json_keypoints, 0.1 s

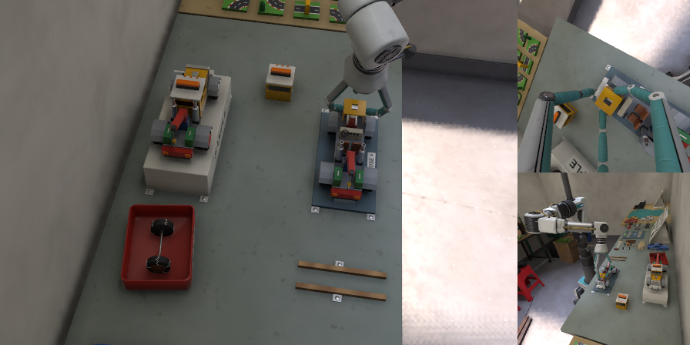R 516 -362 98, 10 -38 -92, -25 88 -40, 45, tips 0 -27 198, 26 13 199, -27 13 199. Camera 372 553 1016, 22 -58 -79, -92 -39 3
{"arm": {"points": [503.8, -315.5, 208.6, 523.8, -390.2, 111.3, 507.8, -332.9, 85.5], "thumb": [0.0, -27.2, 198.4], "index": [26.4, 13.1, 199.2], "middle": [-26.8, 12.9, 199.3]}}

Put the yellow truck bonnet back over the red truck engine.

{"arm": {"points": [502.3, -316.2, 206.2, 521.1, -383.7, 105.5, 508.8, -339.1, 85.9], "thumb": [0.0, -27.0, 198.4], "index": [20.1, 11.8, 198.0], "middle": [-20.4, 11.3, 198.1]}}
